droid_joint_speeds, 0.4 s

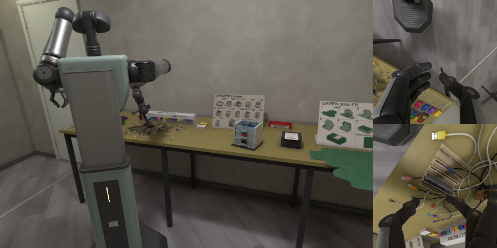R joints 91 25 -117 90 -74 -9 136, 550 -215 111, 8 -24 -97, 94 33 -1, 53, tips 0 -40 145, 23 102 129, 0 31 147, -23 103 129. L joints 153 -16 146 133 31 27 80, 398 333 334, 1 1 -100, -1 100 1, 15, tips 0 17 144, 23 -15 146, 0 -16 146, -23 -15 146. Torso joints 831. Base. Camera -1165 -249 659, 93 -15 -32, -17 -98 -4

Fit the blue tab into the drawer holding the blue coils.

[-0.17, -0.57, -0.10, -0.78, -0.12, 0.23, 0.50, 0.68, 0.000, 0.003, 0.000, 0.000, 0.001, -0.001, 0.000, 0.000, 0.000, 0.000, 0.000, 0.002, -0.01, 0.01, 0.00, 0.00, 0.00, -0.02, 0.00, 0.87, 0.000, 0.000, 0.000, 0.000, 0.000, 0.000, 0.000, 0.000, 0.000, 0.000, 0.000, 0.000, 0.006, 0.000, 0.000, 0.000]
